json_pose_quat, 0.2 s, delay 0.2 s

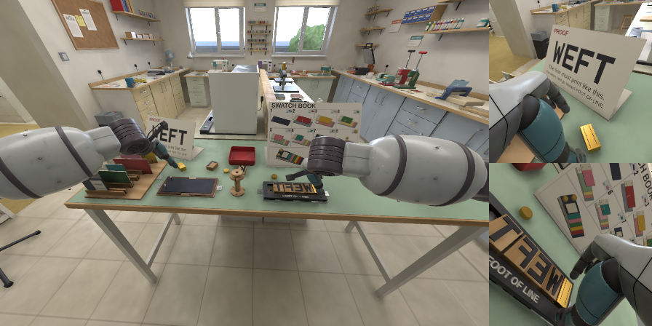R 654 -339 45, -4 -40 -92, 99 -17 3, 38, tips 22 17 153, 22 96 155, 9 55 84. L 865 247 66, 24 -35 -91, -82 -57 0, 49, tips 21 -10 153, 21 -105 155, 9 -54 93. Camera 238 -11 477, 80 -10 -59, -12 -99 0
{"right": {"position": [0.654, -0.339, 0.045], "rotation": [0.144, 0.751, 0.628, -0.147], "gripper": 0.038, "thumb": [0.022, 0.017, 0.153], "index": [0.022, 0.096, 0.155], "middle": [0.009, 0.055, 0.084]}, "left": {"position": [0.865, 0.247, 0.066], "rotation": [0.101, 0.866, -0.451, 0.191], "gripper": 0.049, "thumb": [0.021, -0.010, 0.153], "index": [0.021, -0.105, 0.155], "middle": [0.009, -0.054, 0.093]}}

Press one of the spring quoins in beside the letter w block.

{"right": {"position": [0.637, -0.335, 0.064], "thumb": [0.022, 0.018, 0.153], "index": [0.022, 0.097, 0.155], "middle": [0.009, 0.054, 0.093]}, "left": {"position": [0.864, 0.247, 0.067], "thumb": [0.021, -0.011, 0.153]}}
